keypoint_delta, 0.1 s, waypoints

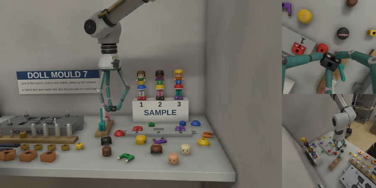R -116 223 865, 0 100 0, -99 0 13, 30, tips 0 -21 199, 20 10 200, -19 11 199. Base. Camera 344, -1 20 98, 100 3 0

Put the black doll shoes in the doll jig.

R550516508485501501515501499t500505498i491496497m509496497 B500500500
